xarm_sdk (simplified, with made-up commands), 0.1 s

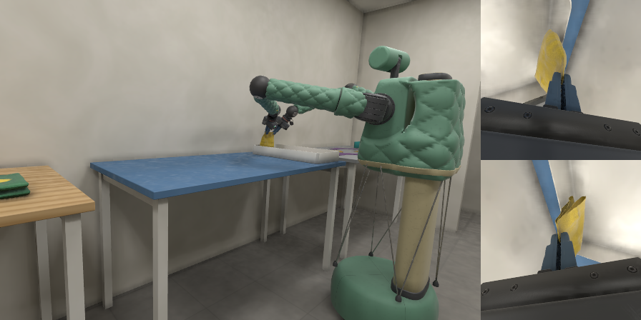R 892 -94 966, 56 24 -79, -82 2 -57, 3. L 894 -3 967, 54 -33 -78, 81 -3 58, 3. Base. Camera -385 1603 1040, 69 -71 -14, -72 -70 4
right.set_servo_cartesian([892.4, -94.1, 966.3, -144.0, 12.2, -83.0])
right.set_gripper_position(25)
left.set_servo_cartesian([894.3, -2.9, 967.3, 143.3, 14.5, 77.3])
left.set_gripper_position(27)
base.move(0.0, 0.0, 0.0)

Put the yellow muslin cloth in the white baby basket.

right.set_servo_cartesian([903.2, -98.1, 953.5, -142.1, 11.9, -82.7])
right.set_gripper_position(0)
left.set_servo_cartesian([904.6, -6.2, 954.9, 141.5, 14.5, 76.9])
left.set_gripper_position(0)
base.move(0.0, -0.1, 0.0)
